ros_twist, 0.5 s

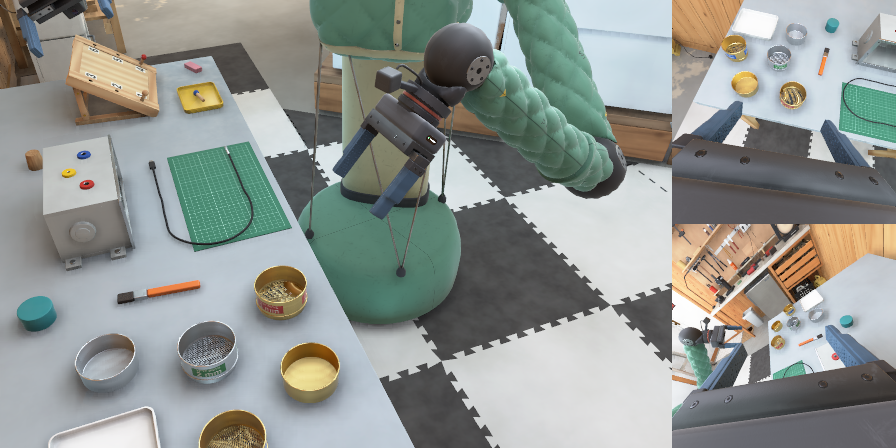R 692 -382 1078, 75 58 -32, 45 -80 -38, 110. L 810 80 941, 46 -51 -73, -80 -59 -10, 110. Camera 1461 191 1426, -75 -17 -64, -21 98 -1

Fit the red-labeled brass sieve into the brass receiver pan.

right_twist: {linear: {x: 0.000, y: -0.001, z: -0.001}, angular: {x: 0.00, y: 0.00, z: 0.00}}
right_gripper: {position: 0.110}
left_twist: {linear: {x: 0.047, y: -0.140, z: -0.118}, angular: {x: 0.07, y: 0.25, z: 0.33}}
left_gripper: {position: 0.110}
